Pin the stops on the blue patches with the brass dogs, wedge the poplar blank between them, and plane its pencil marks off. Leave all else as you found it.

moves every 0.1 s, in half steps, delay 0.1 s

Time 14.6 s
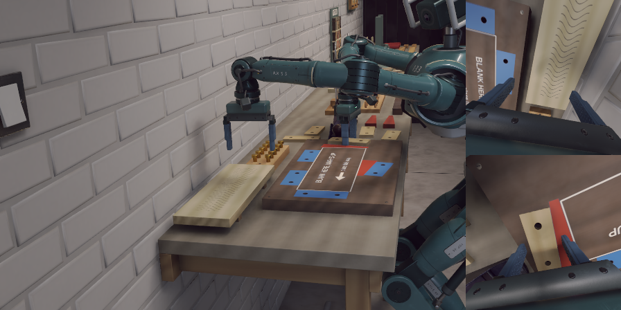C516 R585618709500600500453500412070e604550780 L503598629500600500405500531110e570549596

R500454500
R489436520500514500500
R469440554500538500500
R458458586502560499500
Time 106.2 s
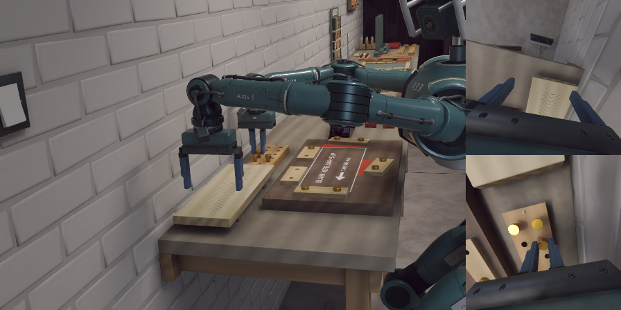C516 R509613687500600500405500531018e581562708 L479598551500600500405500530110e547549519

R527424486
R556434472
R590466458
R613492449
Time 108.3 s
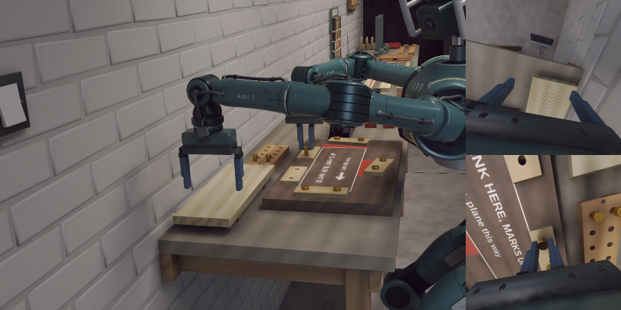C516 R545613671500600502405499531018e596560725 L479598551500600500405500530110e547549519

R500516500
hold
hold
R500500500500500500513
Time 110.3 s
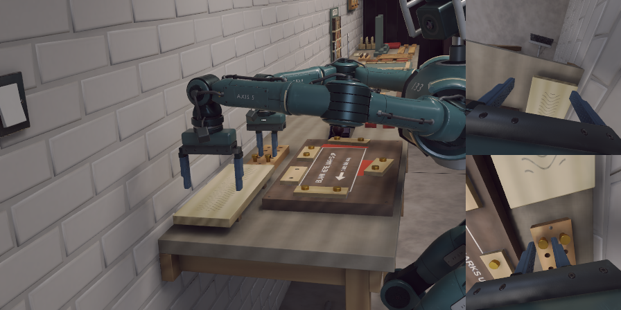C516 R516616674500600500405500531031e582563709 L479598551500600500405500530110e547549519

hold
R500500500498500501478
hold
R500500500500500500500
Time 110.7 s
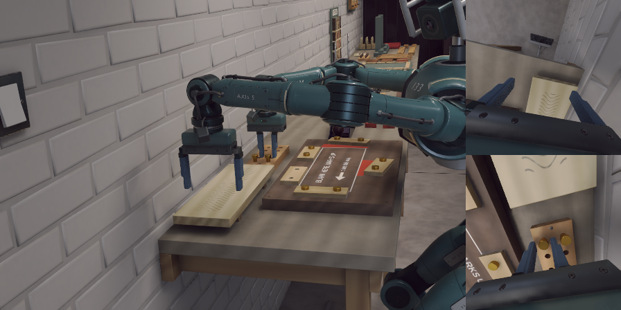C516 R516616674499600500405500531019e582563710 L479598551500600500405500530110e547549519

hold
R500496500
R498476501
R500450497
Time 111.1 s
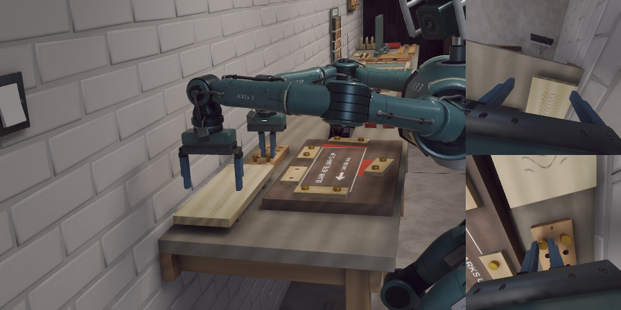C516 R516614674500600500405500531018e582563710 L479598551500600500405500530110e547549519

R509430479e501458492
R522426455
R538450419
R550482394
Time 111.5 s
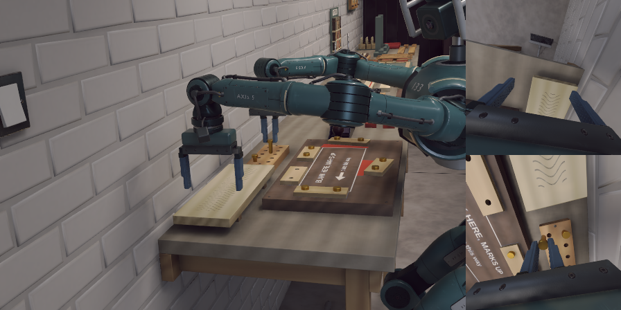C516 R521601665499600500405499531018e582555707 L479598551500600500405500530110e547549519

R558498381
R558502381
R546512406
R531522436
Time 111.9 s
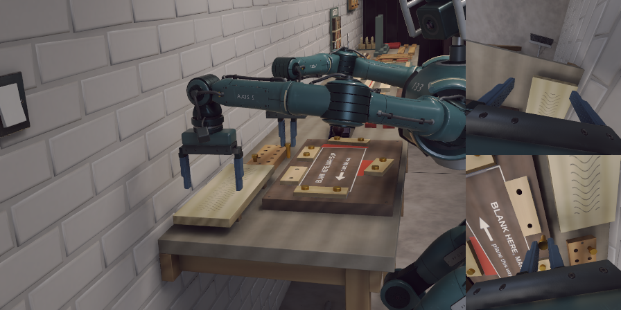C516 R532602642499600501405499531018e578553700 L479598551500600500405500530110e547549519

R515518470
hold
hold
hold
hold
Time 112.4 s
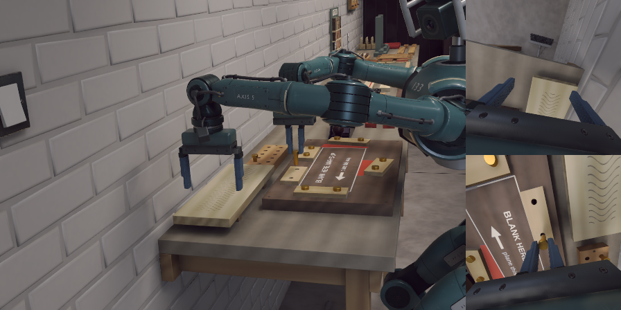C516 R534604638500600500405500531018e577554698 L479598551500600500405500530110e547549519

R502514499500500497500
R504526499499500496500
R502534499
R500534500
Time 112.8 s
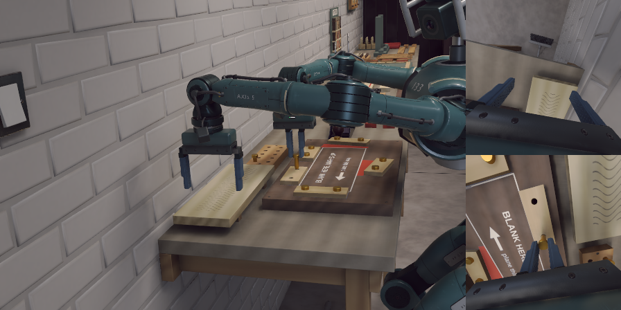C516 R534609638502600500405502531018e577557698 L479598551500600500405500530110e547549519

R500534500
R502532499
R500520500
R500508500
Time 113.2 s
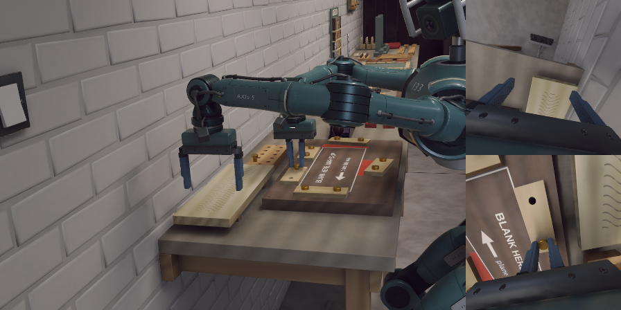C516 R534615638502600500405501531018e576560699 L479598551500600500405500530110e547549519

hold
hold
R500500500502500499513
hold
hold
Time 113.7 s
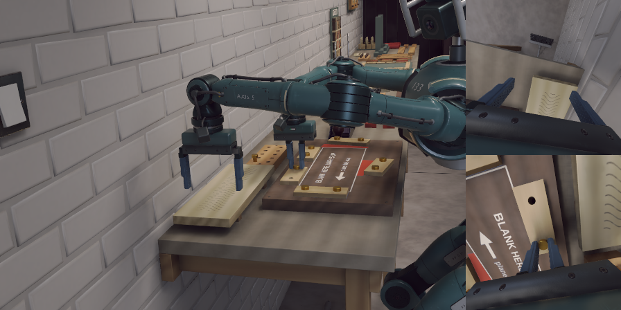C516 R534615638502600500405502531029e576560698 L479598551500600500405500530110e547549519

hold
R500494500
R500472503
R493450510
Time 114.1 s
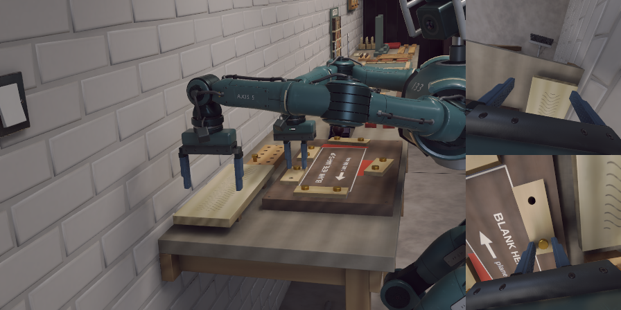C516 R534614638502600501405502531031e576559698 L479598551500600500405500530110e547549519

R468456545
R443478579498500501500
R428496600500500503500
R426502604
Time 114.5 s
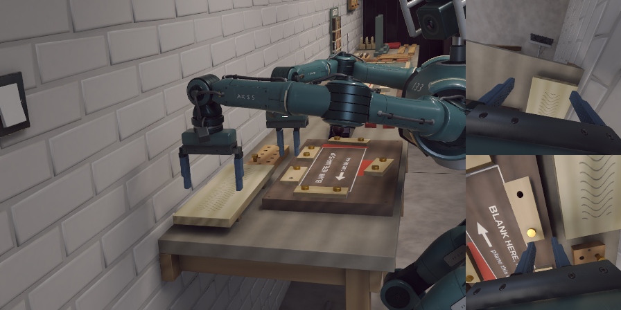C516 R526607649501600500405502531031e578557702 L479598551500600500405500530110e547549519

R426504604501500502500
R430508601
R439522587500500503500
R451536569
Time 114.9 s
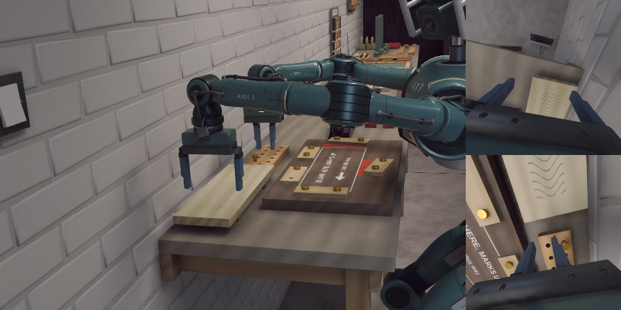C516 R511608670501600499405501531031e578560702 L479598551500600500405500530110e547549519

R472542540
R489538513
R497522500
hold
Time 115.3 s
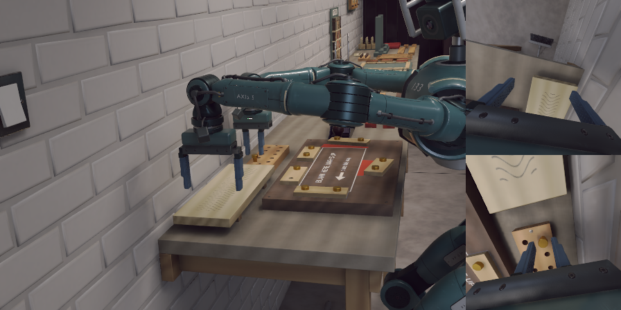C516 R506616677500600499405500531031e577564701 L479598551500600500405500530110e547549519

hold
hold
R500500500500500500478
hold
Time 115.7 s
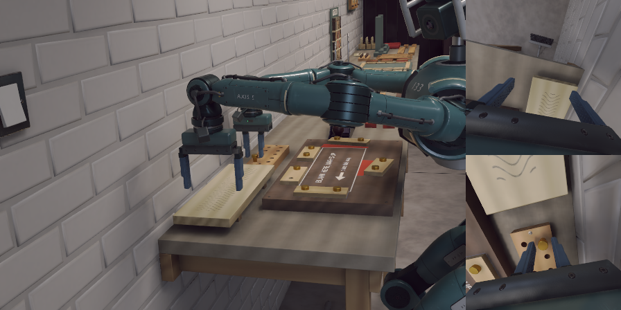C516 R506616677500600499405500531025e577564701 L479598551500600500405500530110e547549519

hold
hold
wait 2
R502488499
R500466500
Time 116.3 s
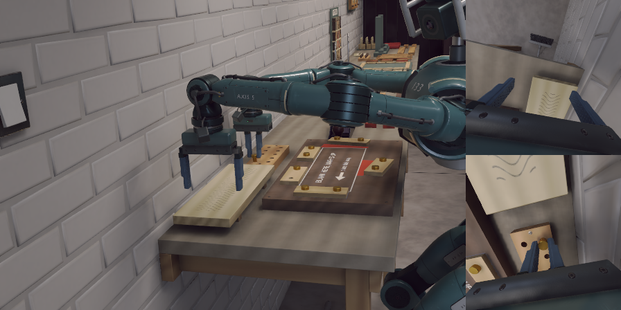C516 R506615677500600499405500531018e577564701 L479598551500600500405500530110e547549519

R503442493
R508424477
R519432447
R532464411
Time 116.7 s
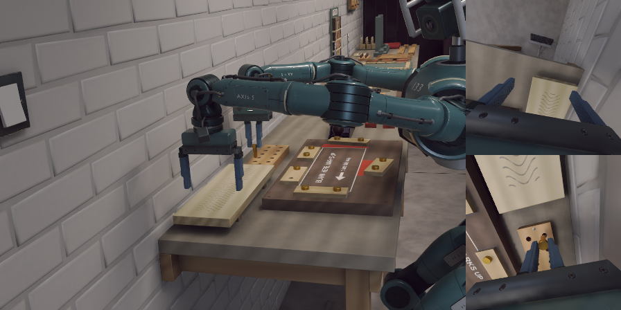C516 R507603674500600499405500531018e577557700 L479598551500600500405500530110e547549519

R541492388
R543500384e490486473
R545500380
R544500383
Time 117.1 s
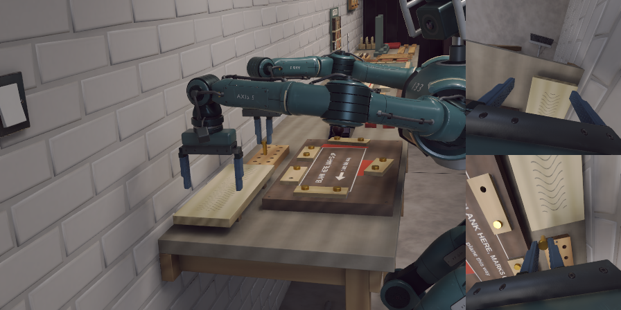C516 R516601651500600500405500531018e575554694 L479598551500600500405500530110e547549519

R543500381
R543500381
R539506396
R531516422
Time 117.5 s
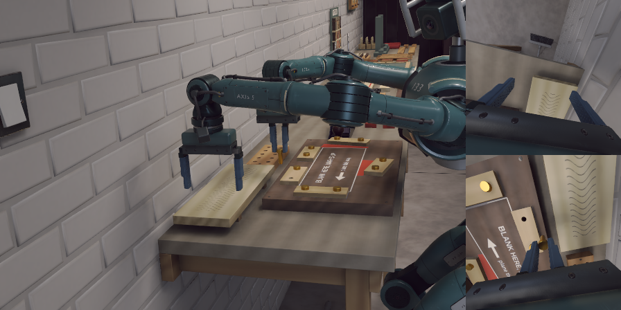C516 R525601627500600500405500531018e572553683 L479598551500600500405500530110e547549519

R518518456
R507510483
hold
hold
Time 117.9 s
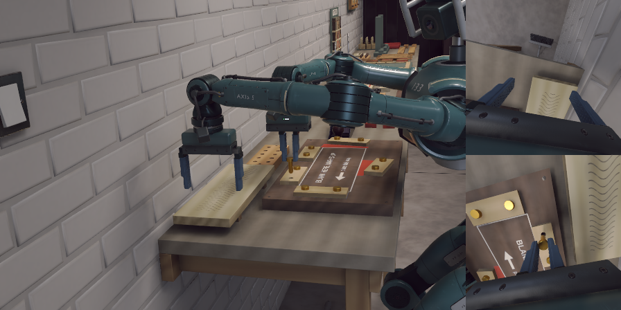C516 R528604618500600500405500531018e571554679 L479598551500600500405500530110e547549519

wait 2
R500514500504500502500
R499528498505500504500
R499538498
R500536500
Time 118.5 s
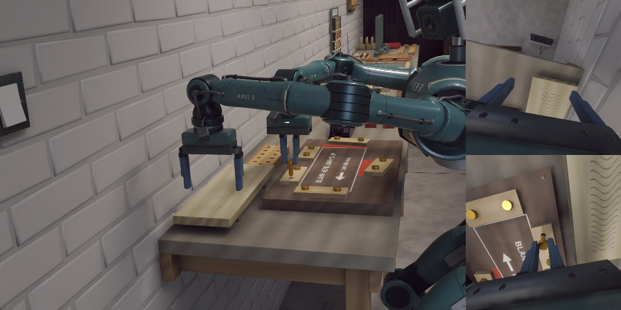C516 R528608618498600502405498531019e571556679 L479598551500600500405500530110e547549519

R500536500
R500532500
R500524500
hold
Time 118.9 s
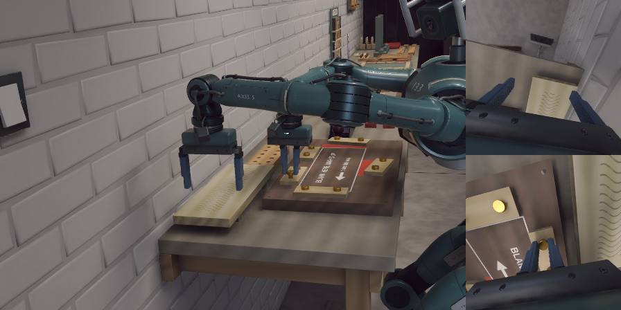C516 R528614618498600502405498531018e570559679 L479598551500600500405500530110e547549519

hold
hold
R500504500500500500513 L500500500500500500460
L500500500500500500460
R500502500 L500500500500500500460
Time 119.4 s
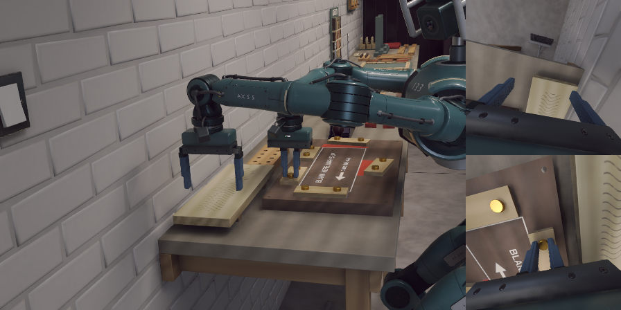C516 R528615618498600502405498531030e570559680 L479598551500600500405500530101e547549519

L500500500500500500460
L500500500500500500460
L500500500500500500460
L500500500500500500460
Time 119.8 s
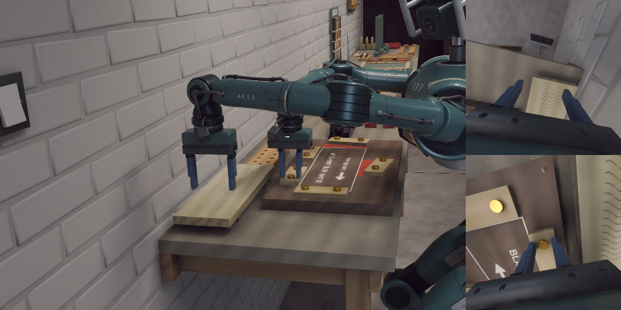C516 R528615618498600502405498531031e570559680 L479598551500600500405500530069e547549519

L500500500500500500460
L500500500500500500467
hold
hold
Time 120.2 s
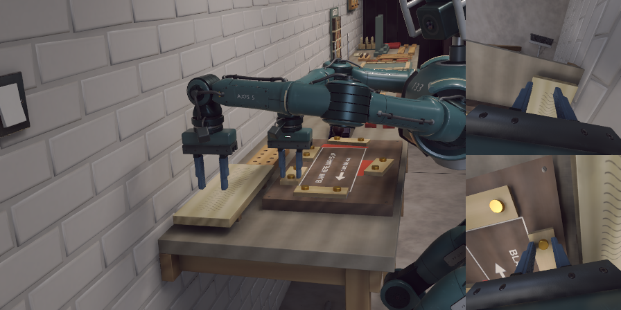C516 R528615618498600502405498531031e570559680 L479598551500600500405500530029e547549519

hold
hold
hold
R498484501 L494508502
R498458504 L482520505
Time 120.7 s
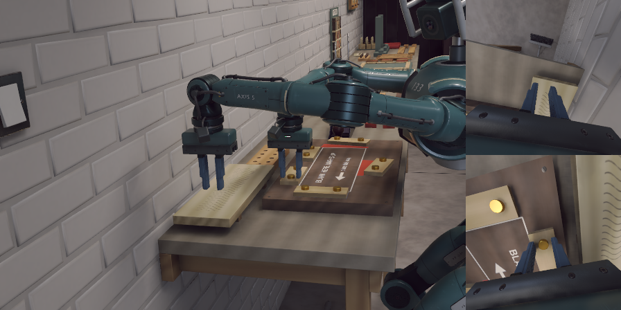C516 R528615618498600502405498531031e570559680 L479598551500600500405500530023e546550519

R484450529 L471530508
R461470569 L468536510
R444492601499500498500 L466536511
R439502614 L468534510
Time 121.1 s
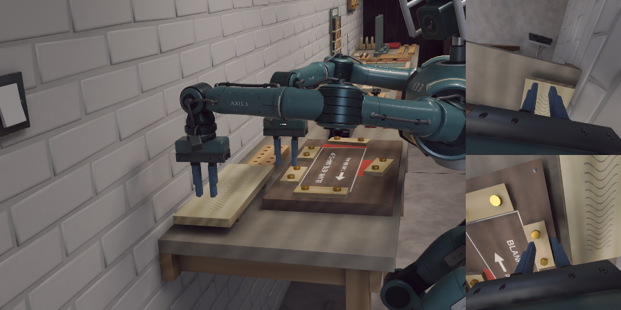C516 R523607628498600502405498531031e572556685 L474604552500600500405500530023e542553525

R440504613499500498500 L476526507
R440506613499500498500
R444506604
R450504592
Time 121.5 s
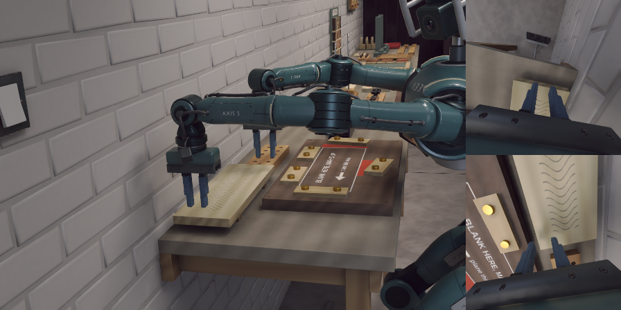C516 R510608652500600500405500531031e573559691 L470609554500600500405500530023e540555529

R466502563500500500500
R484502529
R496500505 L500500500
hold
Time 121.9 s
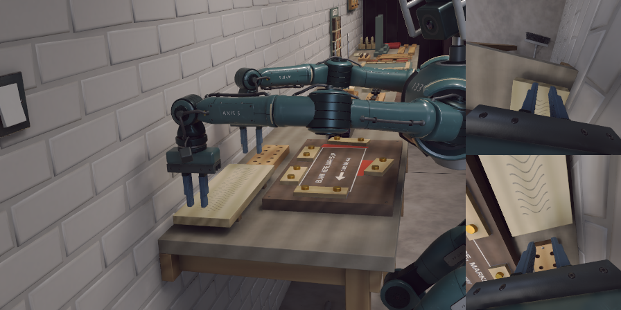C516 R504609662500600500405500531031e573560691 L470608554500600500405500530023e540555529

hold
hold
R499522498 L498524497
R499542496 L497546495499502498500
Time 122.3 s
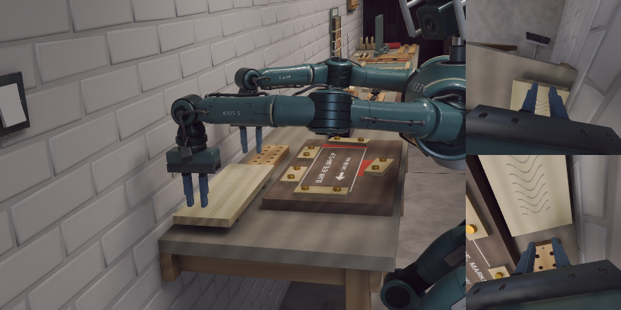C516 R504609662500600500405500531031e573560691 L470609554500600500405500530023e540556529

R499552496 L498554494
R499540496 L500542500
R497524490 L503526508e500504500
R496508483 L504510517
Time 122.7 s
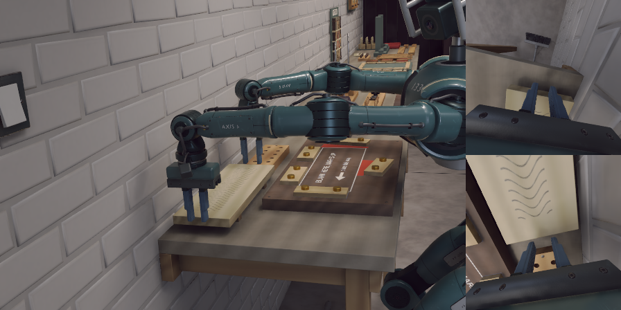C516 R504618661500600500405500531031e572564691 L469618553501600500405501531023e539559529

R495500479 L507500520
R494500477 L508500521
R494500475 L507500524
hold
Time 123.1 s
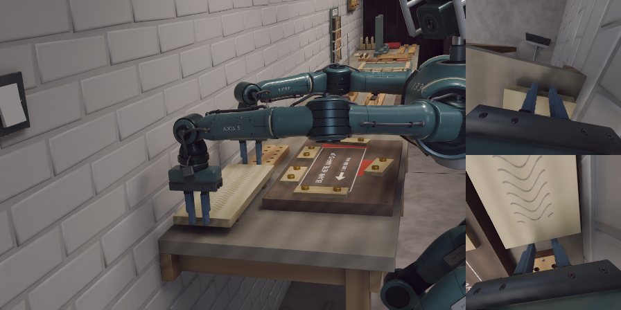C516 R503618661501600502405500531032e572564688 L470619554500600498405500530022e540559529

hold
R494484475 L506484525
R497464475 L507464527
R509440481 L519438533
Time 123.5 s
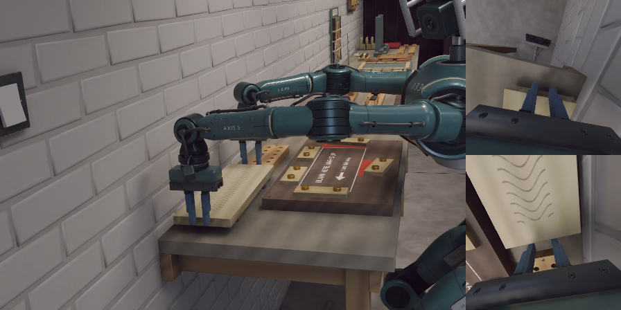C516 R503617661501600503405500531032e572563688 L470618554500600497405501530022e540558529

R527430490 L537428542
R552448505492500503500 L564446555e523466467
R578474516 L586472566e529470458
R589490522 L600488572
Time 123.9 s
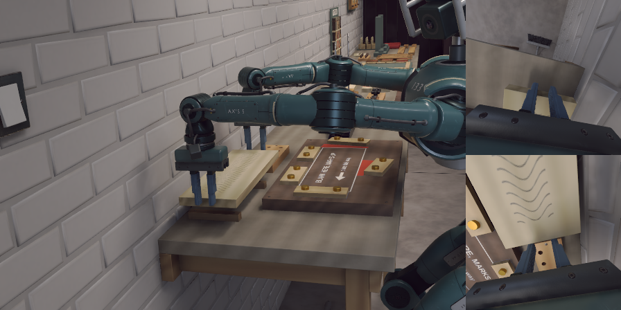C516 R514607666501600503405500530032e578558702 L480608559500600497405501530022e544552522

R592490523 L602490572
R589490522 L601492570
R589492522 L601492570
R591492524 L602492572
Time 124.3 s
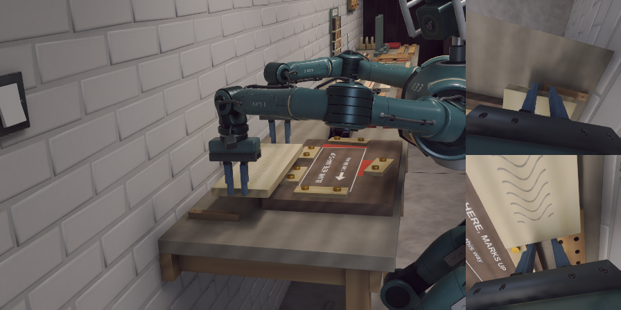C516 R533607676501600503405500530032e592557720 L500608569500600497405501530022e549550515

R591492524e574496563 L604492571e510486493
R589492525 L604494571e506482501
R588494524 L603492569
R588494524 L603494569
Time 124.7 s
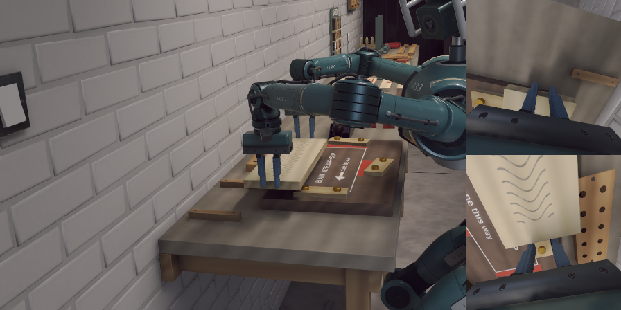C516 R551607685501600504405500530032e609558733 L517608578500600497405501530022e550548514

R589492525 L606494570
R589492525 L606494570
R586496525 L602494568e489474537
R573502517 L588502562
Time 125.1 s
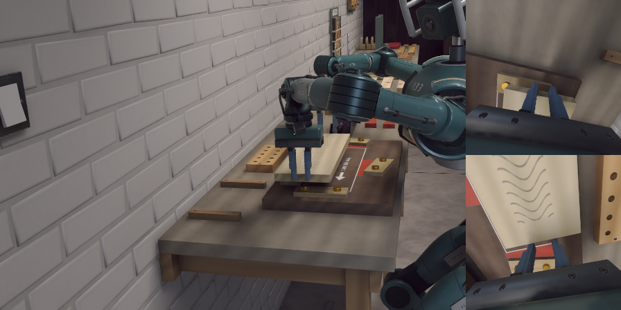C516 R570607694501600504405500530032e629561741 L536608588500600496405501530023e549544518

R556508510 L570508554
R528506495 L542506539
L520498528509502499500
R495496479
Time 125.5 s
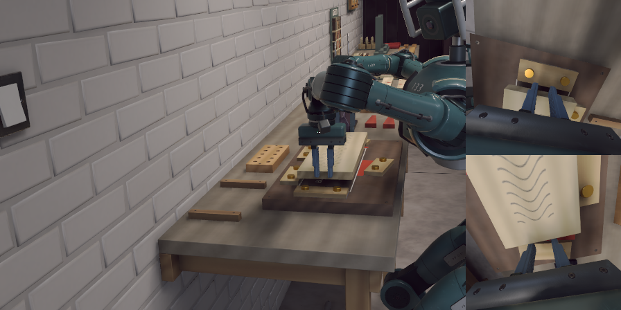C516 R581608700501600504405500530032e639563743 L547609594500600496405501530023e547542522

hold
hold
R496510481 L508512526
R497524482 L507528527
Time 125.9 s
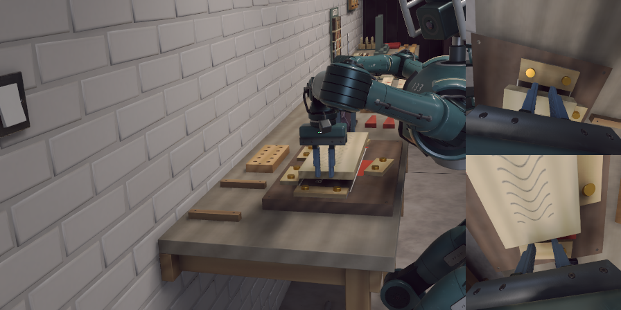C516 R581609700501600504405500530032e639563743 L547611594500600496405501530023e547543523

R498530480 L507530527
R497526478 L505524524
R491518477 L502512520
R488510479 L500502517
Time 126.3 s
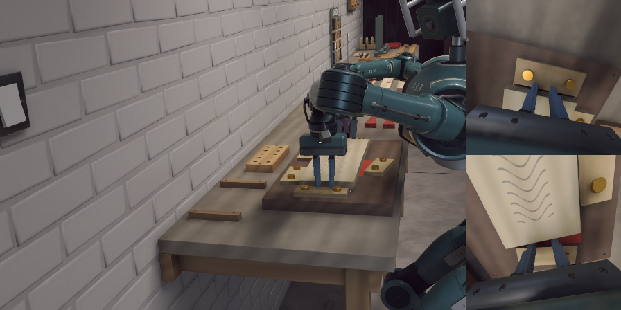C516 R581615700501600504405500531032e640565743 L547616594500600496405501531023e545545524

R486502480 L496498512
R487498482 L494498509
R491498487 L492498503
R497498492 L493498497
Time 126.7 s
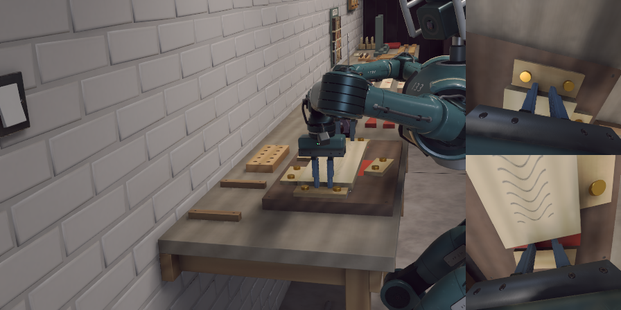C516 R580616700501600503405500530032e639565743 L545616594500600498405501531022e546546522

R501496502494500502500 L495496493
R504496509 L496496491
R503498510
L498500497
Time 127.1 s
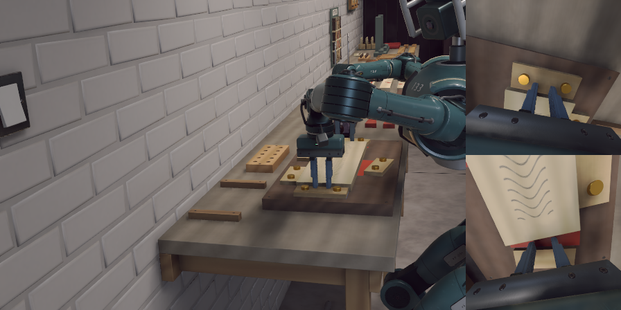C516 R580615700500600500405500530031e641566743 L545616592500600500405500531023e547547519

hold
hold
R501472502500500500523 L499470498e509482499
R505446507500504500500 L496442498500496500500e514472495
R517446527500526500500 L485438493500474500500e516474491
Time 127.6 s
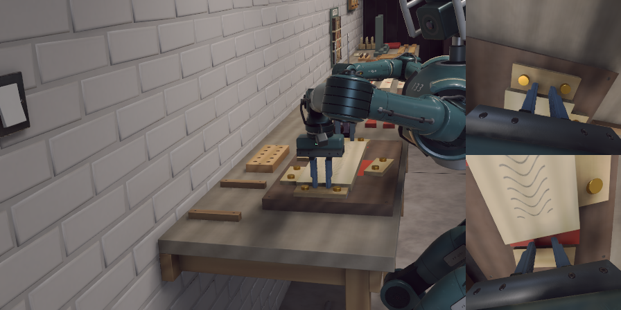C516 R581610701500600500405500531045e642565743 L544610592500600500405500530023e549544518

R530468550500552500500 L474456487500448500500e515484490
R542490566500568500500 L466470483500432500500e515490487
R547500570502574499500 L463478479499426498500e512492489
R548504574502576499500 L461482479498424501500
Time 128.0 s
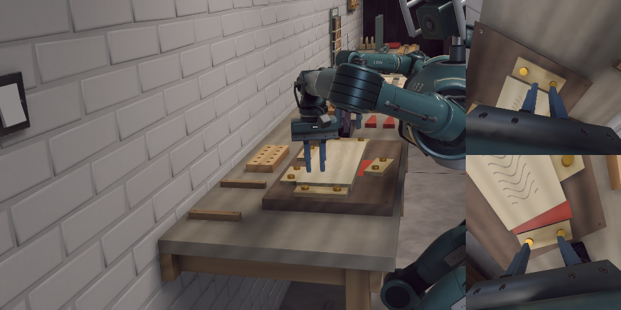C516 R587606712499600500423500564054e656566743 L539603589500600500400500494023e552541515

R548504574502574499500 L460482482498422501500
R548504574500574500500 L460482482500422500500
R548504574500574500500 L462482481500424500500e510492493
R548504574502574499500 L461482479498424501500e509488496
